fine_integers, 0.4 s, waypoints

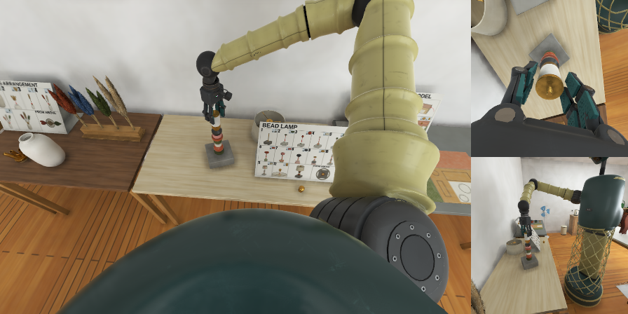R 719 -280 321, 0 0 -100, -32 95 0, 53. Base. Head -30 55. Camera 113 -37 918, 50 -29 -82, -50 -87 0
71854,-28044,32088,5007,-30969,29,5299,0,0,0,-5230,9583

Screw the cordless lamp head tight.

71792,-28100,32111,171,-31372,4,3300,3,0,3,-5205,9571
